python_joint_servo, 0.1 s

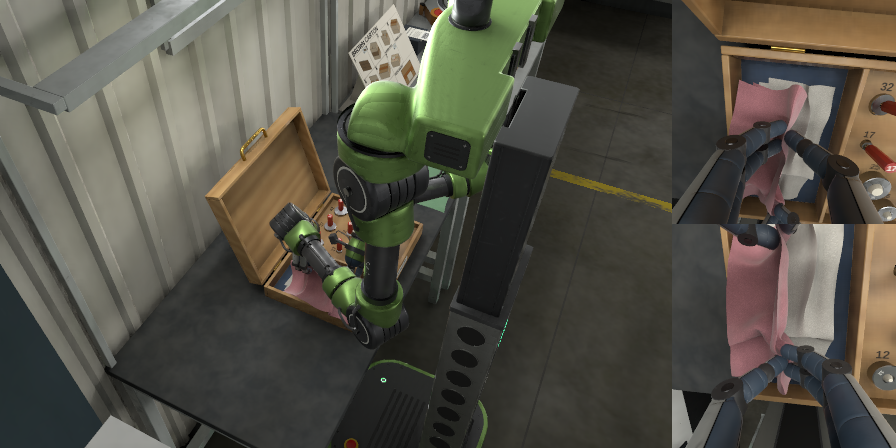R joints -41 -31 117 43 -54 110, 231 3 92, 11 18 -98, 6 -98 -17, 0, tips 0 -5 145, 12 5 147, -12 6 147. L joints -28 -9 104 34 -77 116, 361 5 92, -1 4 -100, 0 -100 -4, 0, tips 0 9 147, 12 -6 148, -12 -7 148. Torso joints 812. Base. Camera -181 902 1357, 31 -61 -73, -89 -45 0
right.servo_j([-0.722, -0.549, 2.036, 0.746, -0.934, 1.918])
right.gripper.move(0.000)
right.move_thumb(0.000, -0.005, 0.145)
right.move_index(0.012, 0.005, 0.147)
right.move_middle(-0.012, 0.006, 0.147)
left.servo_j([-0.496, -0.157, 1.807, 0.592, -1.349, 2.030])
left.gripper.move(0.000)
left.move_thumb(0.000, 0.009, 0.147)
left.move_index(0.012, -0.006, 0.148)
left.move_middle(-0.012, -0.007, 0.148)
torso.move(0.812)
base.move(0.000, 0.000, 0.000)

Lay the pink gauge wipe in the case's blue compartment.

right.servo_j([-0.686, -0.554, 2.005, 0.785, -0.934, 1.856])
right.move_thumb(0.000, 0.016, 0.133)
right.move_index(0.012, -0.013, 0.138)
right.move_middle(-0.012, -0.013, 0.138)
left.servo_j([-0.517, -0.148, 1.768, 0.590, -1.314, 2.031])
left.move_thumb(0.000, -0.017, 0.132)
left.move_index(0.012, 0.014, 0.138)
left.move_middle(-0.012, 0.013, 0.137)
